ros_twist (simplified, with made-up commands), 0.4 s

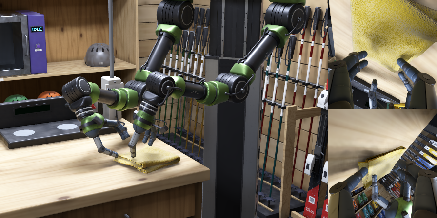R 611 -278 955, -33 68 -65, -83 12 54, 66, tips 0 -42 145, 12 41 146, -12 41 146. L 606 -201 952, -32 -22 -92, 92 -30 -25, 66, tips 0 42 146, 12 -41 147, -12 -41 147. Camera 2268 363 1561, -93 -27 -26, -28 96 0

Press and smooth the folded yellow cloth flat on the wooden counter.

right_twist: {linear: {x: 0.000, y: 0.002, z: -0.015}, angular: {x: 0.00, y: 0.00, z: 0.00}}
right_gripper: {position: 0.066}
right_thumb: {thumb_x: 0.000, thumb_y: 0.000, thumb_z: 0.000}
right_index: {index_x: 0.000, index_y: 0.000, index_z: 0.000}
right_middle: {middle_x: 0.000, middle_y: 0.000, middle_z: 0.000}
left_twist: {linear: {x: 0.001, y: -0.001, z: -0.008}, angular: {x: 0.00, y: 0.00, z: 0.00}}
left_gripper: {position: 0.066}
left_thumb: {thumb_x: 0.000, thumb_y: 0.000, thumb_z: 0.000}
left_index: {index_x: 0.000, index_y: 0.000, index_z: 0.000}
left_middle: {middle_x: 0.000, middle_y: 0.000, middle_z: 0.000}
